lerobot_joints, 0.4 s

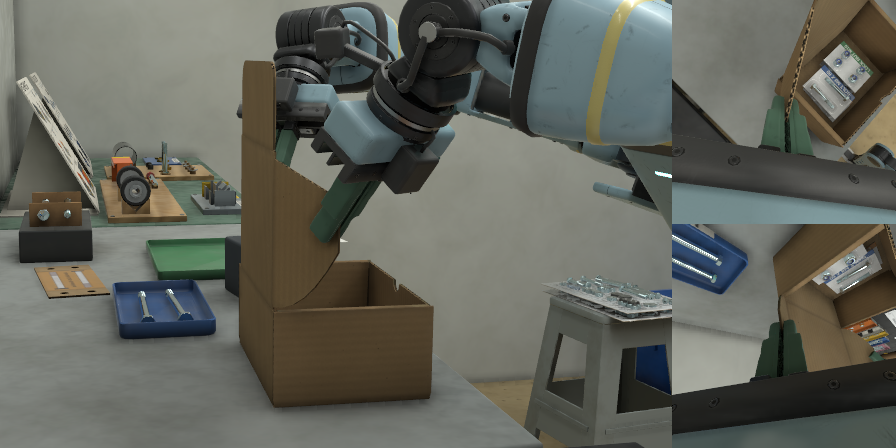R joints 144 45 -95 90 -70 62 -11, 633 -162 179, 35 50 -79, -83 56 0, 2. L joints 139 45 -87 90 105 -65 -9, 636 163 177, 35 -50 -79, -82 -57 -1, 2. Torso joints 273. Base. Camera 843 1056 320, -23 -96 -15, -97 23 1
{"right_j1.pos": 144.4, "right_j2.pos": 44.6, "right_j3.pos": -94.7, "right_j4.pos": 90.4, "right_j5.pos": -70.0, "right_j6.pos": 61.6, "right_j7.pos": -10.8, "right_grip.pos": 2, "left_j1.pos": 138.8, "left_j2.pos": 44.7, "left_j3.pos": -87.0, "left_j4.pos": 90.3, "left_j5.pos": 105.0, "left_j6.pos": -65.1, "left_j7.pos": -8.8, "left_grip.pos": 2, "t1.pos": 273.0, "forward.pos": 0.0, "left.pos": 0.0, "turn_left.pos": 0.0}

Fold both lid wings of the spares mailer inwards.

{"right_j1.pos": 151.4, "right_j2.pos": 43.9, "right_j3.pos": -101.8, "right_j4.pos": 101.3, "right_j5.pos": -83.5, "right_j6.pos": 57.5, "right_j7.pos": 21.5, "right_grip.pos": 0, "left_j1.pos": 143.7, "left_j2.pos": 44.3, "left_j3.pos": -91.9, "left_j4.pos": 100.6, "left_j5.pos": 91.6, "left_j6.pos": -63.5, "left_j7.pos": 22.5, "left_grip.pos": 0, "t1.pos": 274.4, "forward.pos": 0.1, "left.pos": -0.2, "turn_left.pos": 0.0}
